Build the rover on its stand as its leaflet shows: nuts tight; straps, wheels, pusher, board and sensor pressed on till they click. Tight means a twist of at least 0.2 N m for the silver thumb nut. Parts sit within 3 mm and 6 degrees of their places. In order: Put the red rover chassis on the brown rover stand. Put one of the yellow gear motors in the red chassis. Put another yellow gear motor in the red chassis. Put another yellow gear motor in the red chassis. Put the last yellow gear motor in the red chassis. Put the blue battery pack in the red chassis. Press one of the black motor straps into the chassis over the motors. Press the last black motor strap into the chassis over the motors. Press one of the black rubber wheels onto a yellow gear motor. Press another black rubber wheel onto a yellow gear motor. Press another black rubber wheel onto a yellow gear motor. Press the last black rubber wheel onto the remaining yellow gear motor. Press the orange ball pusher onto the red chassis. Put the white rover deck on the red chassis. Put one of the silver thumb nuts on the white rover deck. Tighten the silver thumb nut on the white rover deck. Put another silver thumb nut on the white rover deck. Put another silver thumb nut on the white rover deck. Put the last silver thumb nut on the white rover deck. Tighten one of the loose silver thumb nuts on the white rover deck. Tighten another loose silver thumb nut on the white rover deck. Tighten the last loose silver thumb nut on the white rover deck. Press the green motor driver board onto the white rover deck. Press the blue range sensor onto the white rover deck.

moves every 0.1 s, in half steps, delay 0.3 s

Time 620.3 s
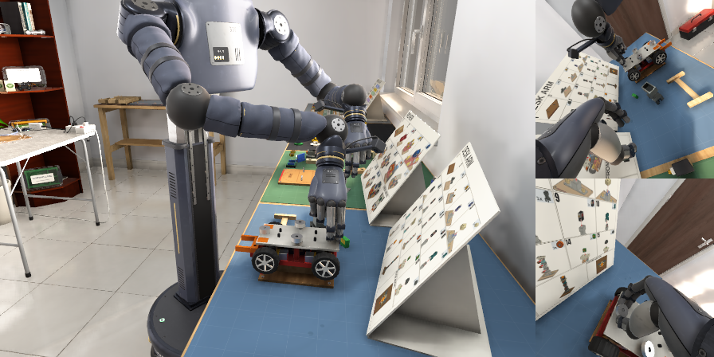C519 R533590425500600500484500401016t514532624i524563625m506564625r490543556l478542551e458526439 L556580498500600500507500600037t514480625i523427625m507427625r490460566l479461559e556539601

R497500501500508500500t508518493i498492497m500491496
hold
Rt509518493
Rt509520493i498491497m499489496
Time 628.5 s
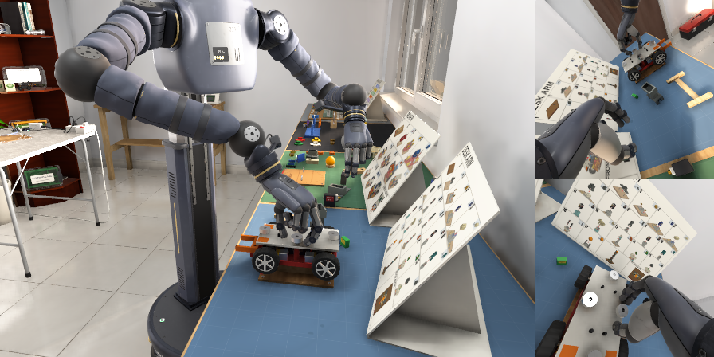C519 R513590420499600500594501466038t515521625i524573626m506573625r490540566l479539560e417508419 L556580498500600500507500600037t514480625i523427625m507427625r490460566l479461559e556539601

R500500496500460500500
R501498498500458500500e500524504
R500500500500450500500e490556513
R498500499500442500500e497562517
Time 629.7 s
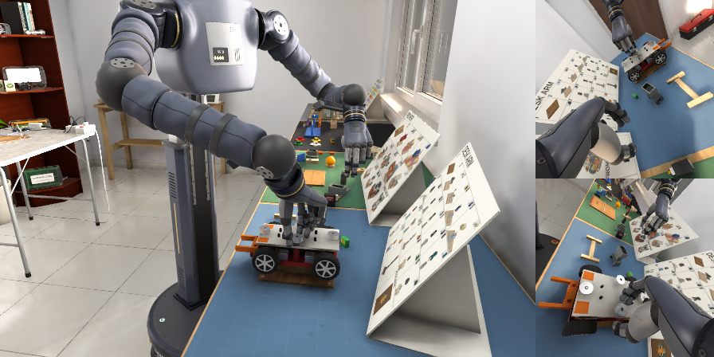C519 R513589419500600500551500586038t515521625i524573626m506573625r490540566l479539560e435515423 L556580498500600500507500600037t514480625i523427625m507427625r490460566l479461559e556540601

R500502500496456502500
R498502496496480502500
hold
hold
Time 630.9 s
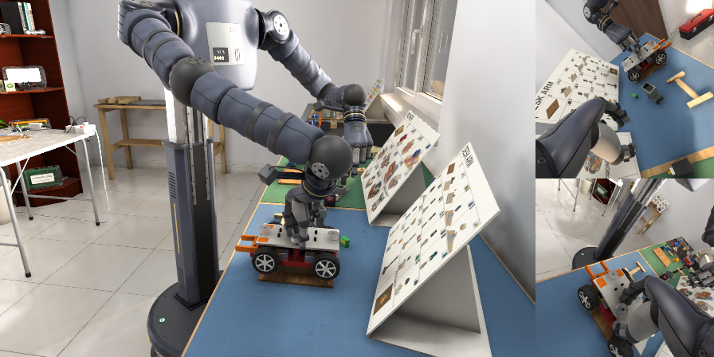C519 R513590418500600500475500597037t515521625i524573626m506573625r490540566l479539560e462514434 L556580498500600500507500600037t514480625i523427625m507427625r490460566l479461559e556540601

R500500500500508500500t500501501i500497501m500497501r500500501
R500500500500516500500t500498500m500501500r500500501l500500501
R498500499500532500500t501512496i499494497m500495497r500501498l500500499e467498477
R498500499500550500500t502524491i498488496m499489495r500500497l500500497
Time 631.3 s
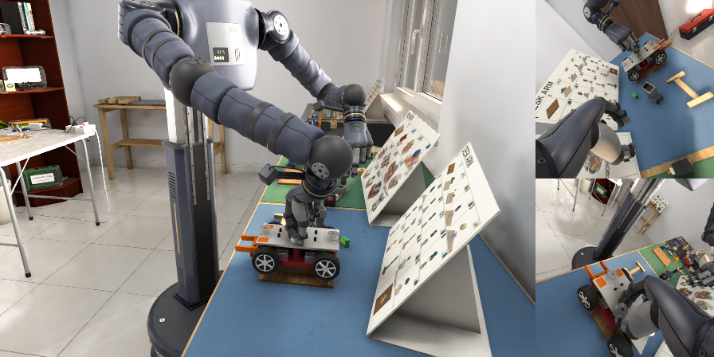C519 R514590419500600500476500597021t515531624i524567626m506566625r490540565l479540559e462514434 L556580498500600500507500600037t514480625i523427625m507427625r490460566l479461559e556540601

R498500499501572498500t503527489i498486495m499488495r500500497l501500497
R498500499501590498500t504528489i498484495m499487495r500500497
R497500501501598498500t505528488i497483494r500500497l501501498e386502463
R496500502500598500500t505527489r500500497l500500498
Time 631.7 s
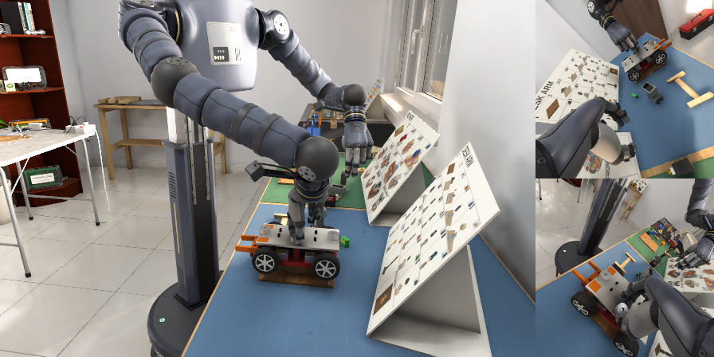C519 R514590418500600500514500599016t514533623i524565625m506563624r490540563l479540557e449515427 L556580498500600500507500600037t514480625i523427625m507427625r490460566l479461559e556539601

R498500503500598500500t505526489i497484495r500500497l500500498
R499500502499596497500t505524490i498485495m501491496l500500498e419478483
R499500502499578497500t505522491i498486496m501492497r500501497l500501498
R501500503499560497500t505520492i498487496m501493498l500501498
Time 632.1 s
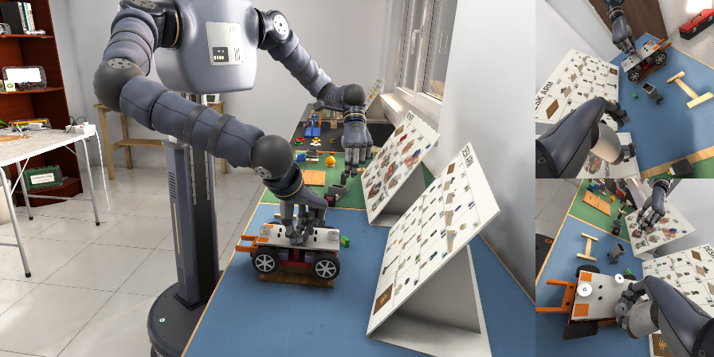C519 R513590418499600500571501570015t514533623i524565625m505562623r490540560l479540555e431515422 L556580498500600500507500600037t514480625i523427625m507427625r490460566l479461559e556539601

R501500503500550500500t504519493i498488496m500493498l500501498
R501500503500548500500t504518494i498489497m500494498r499501499e496470491
R500502504500548500500t504517494l500501499
R501502506500548500500t504516495i498490497m500495498r500501499
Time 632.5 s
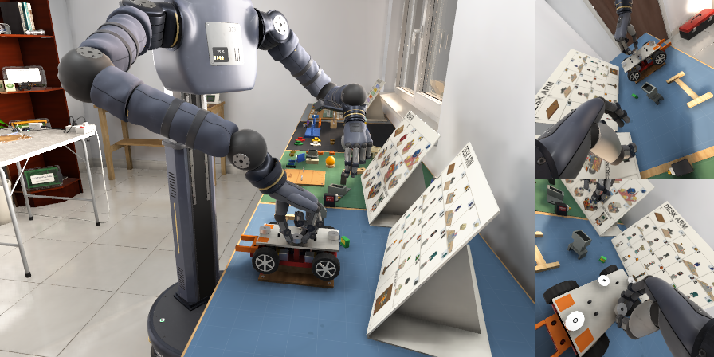C519 R513590418500600500597500523016t514533623i524565625m506562624r490541557l478541552e419510419 L556580498500600500507500600037t514480625i523427625m507427625r490460566l479461559e556539601

R501502506500550500500r500502499
R501502503499552502500
R501504503499566502500
R503502502499584502500e514552520
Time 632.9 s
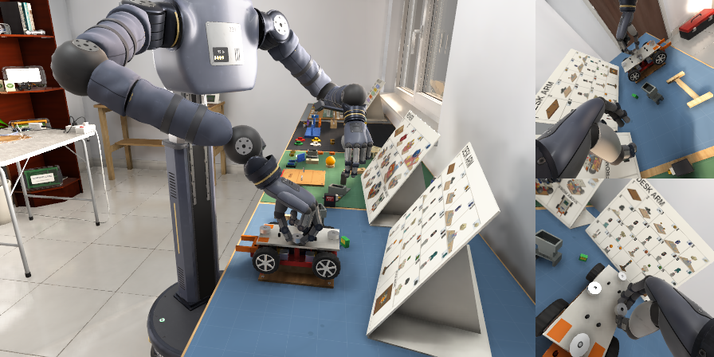C519 R513590419500600500599500486016t514532623i524565625m506562624r490542556l478542551e417507419 L556580498500600500507500600037t514480625i523427625m507427625r490460566l479461559e556539601

R503502502499596502500t505518494m500494498
R505502503497600501500e554550524
R505502503497600501500
R506502501499600502500
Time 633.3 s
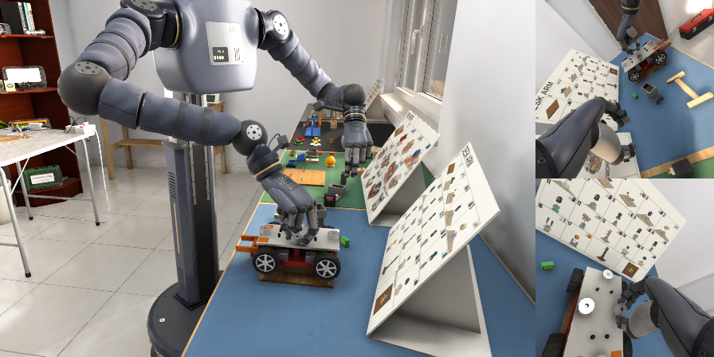C519 R513590419500600501571501430016t514532624i524565625m506562624r490543556l478542551e418519423 L556580498500600500507500600037t514480625i523427625m507427625r490460566l479461559e556539601

R506502501499600502500e585540538
R506502501499600502500
R506500499499602502500
R506500499501598503500e585520545
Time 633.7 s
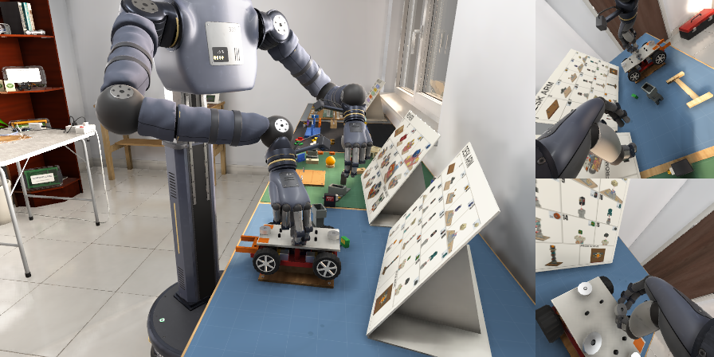C519 R513590419501600501514501401016t514532624i524564625m506562624r490543556l478542551e428526428 L556580498500600500507500600037t514480625i523427625m507427625r490460566l479461559e556539601

R504502498500566504500
R504500498499528502500
R501500498499506502500
Rt507518494m499493497
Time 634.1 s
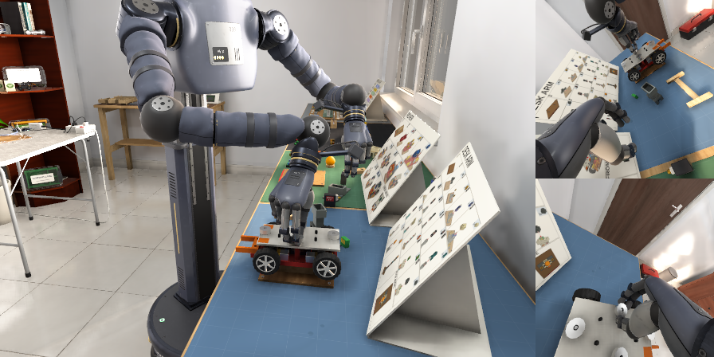C519 R513590420500600500443500418016t514532623i524564625m506563624r490543556l478542551e448533438 L556580499500600500507500600037t514480625i523427625m507427625r490460566l479461559e556539601

hold
hold
hold
hold
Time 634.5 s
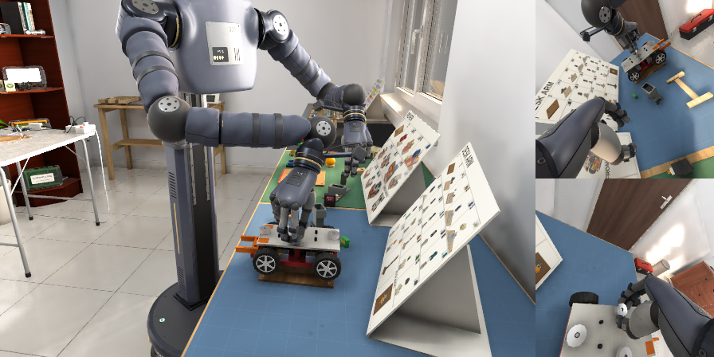C519 R513590420500600500441500419016t514532624i524565625m506562624r490543556l478542551e449533438 L556580498500600500507500600037t514480625i523427625m507427625r490460566l479461559e556539601

Rt503512497i499494499m500496499
R504500498502498501500t501502500i500499500m500499500
R504498498502490501500t500499500i500501500m500501500
R501496498500478500500t500497500i500502500m500502500
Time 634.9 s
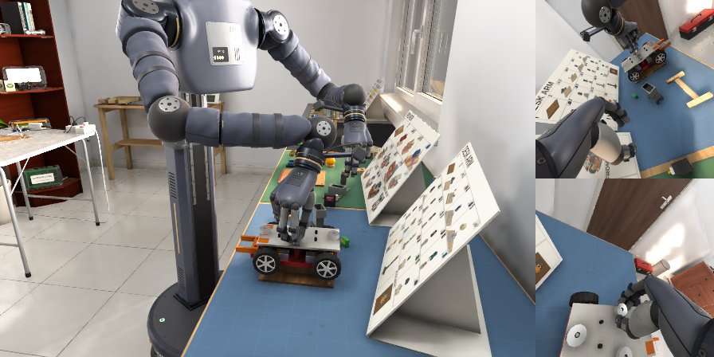C519 R513590420500600500441500419016t515532624i524565625m505562624r490543556l478542551e449533438 L556580498500600500507500600037t514480625i523427625m507427625r490460566l479461559e556539601

R501498498500446500500t500497500i500503500m500504500
R498500499499416502500t501493500i500506500m500506500r500499501l500499501e435478460
R497500501499402502500t501493500m501508500r500500503l500500503
R496500500502398501500t500494500m501506500r500499505l500499504
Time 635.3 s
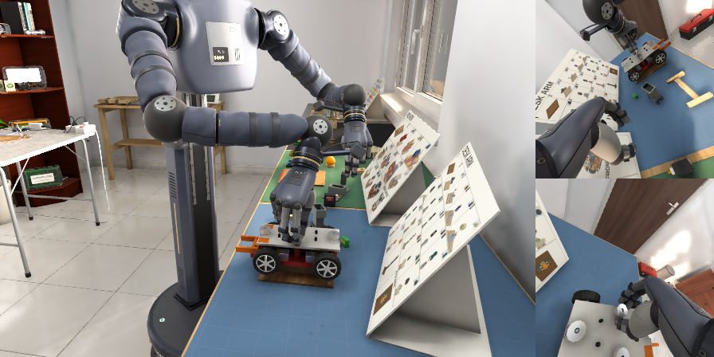C519 R514589419501600500459500409023t514529624i524567626m505565625r490543556l478542551e444532435 L556580498500600500507500600037t514480625i523427625m507427625r490460566l479461559e556539601

R496500500502396501500r500497505l501498506e416460460
R497500501500398500500r500498505
R497500501500398500500r500499504l500500502
R497500498500400500500r500500502l500500502e445448475
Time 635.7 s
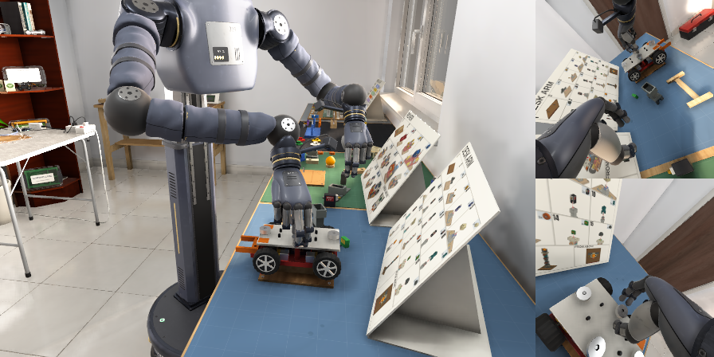C519 R513589419500600500534500406036t515522624i524572625m506573625r490542561l478541555e427525426 L556580498500600500507500600037t514480625i523427625m507427625r490460566l479461559e556539601

R498498496501406498500r500500502
R499500497503414499500r500500502
R500500496503426499500e511438478
R501498494501440498500
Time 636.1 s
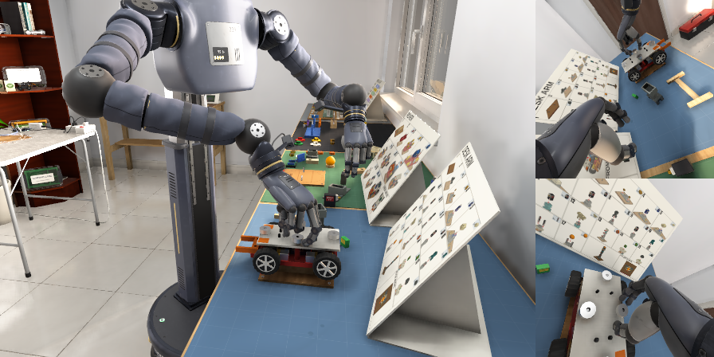C519 R513589420499600499584500446036t515521624i524572625m506573625r490540564l478540558e417517422 L556580498500600500507500600037t514480625i523427625m507427625r490460566l479461559e556539601

R501498494500452500500
R500500496500454500500
R500498496500454500500
R499498497500448500500e504534509
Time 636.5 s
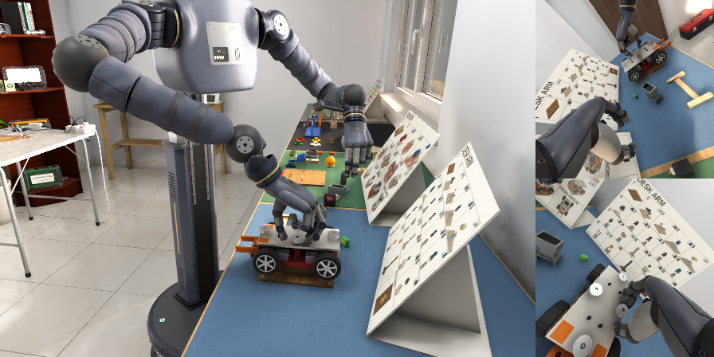C519 R513590419500600500600500496036t515521624i524572625m506573625r490540566l478540559e418505418 L556580498500600500507500600037t514480625i523427625m507427625r490460566l479461559e556539601

R502500501500442500500e507556516
R502500501501438498500e516558519
R501500498500426500500e541550521
R501500498500410500500
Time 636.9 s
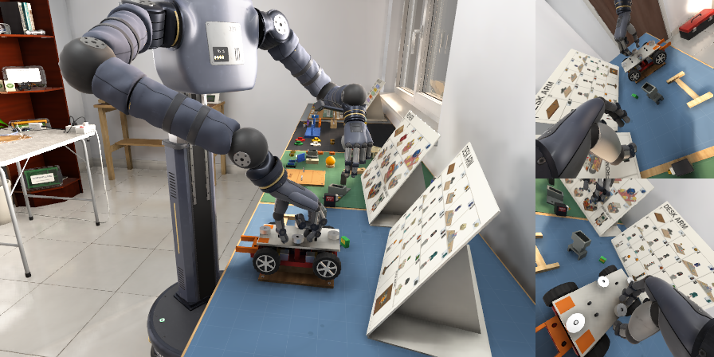C519 R513589419499600500595501532036t515521624i524572625m506573625r490540566l478540559e420506418 L556580498500600500507500600037t514480625i523427625m507427625r490460566l479461559e556539601

R502502501500400500500m500500501
R503500499500398500500
R503498499499398502500
R503498499497398501500
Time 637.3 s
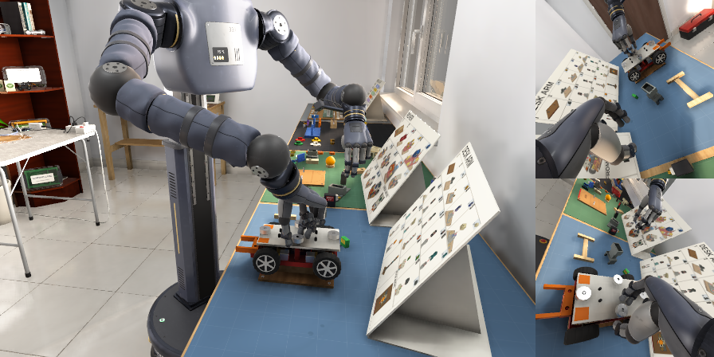C519 R513589419500600500560500580036t515521624i524572625m506573625r490540566l478540559e429516422 L556580498500600500507500600037t514480625i523427625m507427625r490460566l479461559e556540601

R501500498497420501500
R501502498498452503500
R499502497496478502500
hold
